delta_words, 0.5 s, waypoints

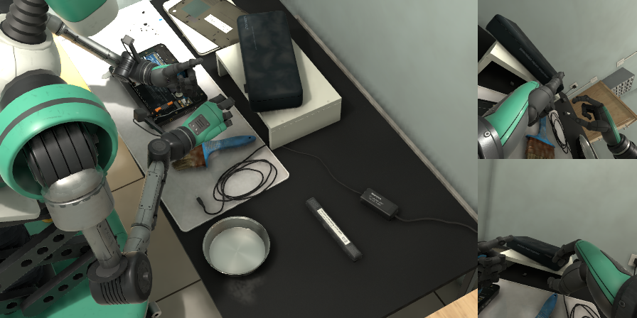R -125 1266 1111, 27 67 69, 73 -61 30, 32, tips 15 23 125, 24 70 125, 6 70 125, -10 40 66, -21 39 59. L -191 1280 1186, 45 -4 -89, -89 1 -46, 0, tips 67 -95 80, 23 -42 60, 5 -41 60, -12 -35 47, -29 -43 56. Camera 1412, -5 79 61, 100 6 0

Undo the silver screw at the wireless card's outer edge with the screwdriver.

R down 1 close 1t500500499i500500500l500500500 L left 27 down 2 near 6 cw 23 tipright 1t498499500i500497496m500497495r500498499l500499499
